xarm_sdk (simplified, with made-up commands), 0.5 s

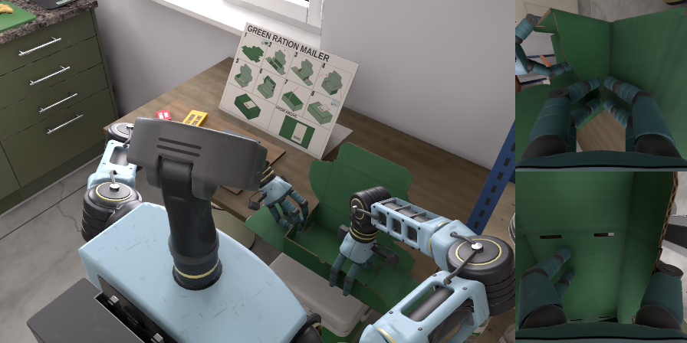R 453 -67 881, -8 0 -100, -100 0 8, 82, tips 19 -49 131, 19 49 131, -19 49 131, -19 -50 131. L 499 116 887, 1 -79 -62, -1 62 -79, 3, tips 19 10 131, 19 -9 131, -19 -9 130, -19 10 131. Base. Camera -209 -310 1815, 58 46 -68, 63 -77 1
right.set_servo_cartesian([453.1, -66.6, 880.5, 175.3, 0.2, -90.0])
right.set_gripper_position(625)
right.move_thumb(18.6, -49.0, 130.8)
right.move_index(18.6, 49.3, 131.4)
right.move_middle(-18.6, 48.6, 131.3)
right.move_ring(-18.6, -49.7, 130.9)
left.set_servo_cartesian([499.3, 115.9, 886.7, -128.0, -0.1, -178.9])
left.set_gripper_position(20)
left.move_thumb(18.7, 10.0, 130.9)
left.move_index(18.6, -8.8, 130.7)
left.move_middle(-18.6, -9.1, 130.4)
left.move_ring(-18.6, 10.1, 131.4)
base.move(0.0, 0.0, 0.0)

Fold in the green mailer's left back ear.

right.set_servo_cartesian([453.5, -67.2, 872.1, 174.0, 0.1, -90.2])
right.set_gripper_position(598)
right.move_thumb(17.8, -48.9, 130.9)
right.move_index(18.6, 46.9, 131.2)
right.move_middle(-18.6, 46.2, 131.9)
right.move_ring(-18.6, -48.7, 130.9)
left.set_servo_cartesian([503.6, 74.1, 886.0, -127.8, -0.5, -179.3])
left.set_gripper_position(30)
left.move_thumb(18.7, 10.2, 131.0)
left.move_index(18.6, -10.2, 131.2)
left.move_middle(-18.6, -9.8, 131.3)
base.move(-0.1, 0.0, 0.0)
